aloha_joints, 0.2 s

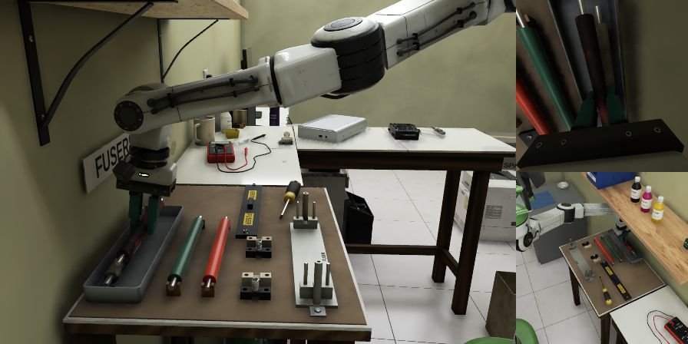R joints -43 70 89 45 -74 -68 84, 961 161 59, 15 0 -99, 99 3 15, 21. Torso joints 423. Base. Camera 698 876 398, 7 -95 -31, -100 -7 0
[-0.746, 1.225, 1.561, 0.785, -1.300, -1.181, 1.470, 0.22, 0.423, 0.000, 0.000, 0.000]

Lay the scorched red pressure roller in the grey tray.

[-0.746, 1.220, 1.562, 0.782, -1.296, -1.174, 1.472, 0.00, 0.423, 0.000, 0.000, 0.000]
